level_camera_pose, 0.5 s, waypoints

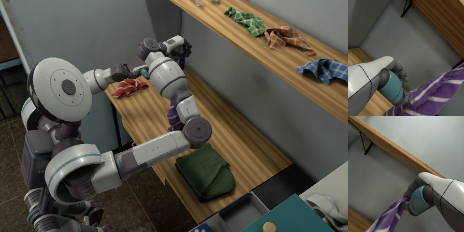R 70 832 1275, 47 82 33, 67 -58 46, 0, tips 20 51 152, 29 68 154, 6 67 154. L -60 1067 1375, 85 24 -46, -48 2 -88, 34, tips 21 -31 153, 30 -86 155, 6 -85 155. Base. Camera 2212, 2 71 70, 100 -2 0
R517708569547582533567442546000t500500500i500500500m500500500 L485767594585524454452502412034t500500500i500500500m500500500 B500500500

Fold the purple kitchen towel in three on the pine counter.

R517708569550582529571443540000t505527488i500482492m500492496 L488769590595521479478502403034
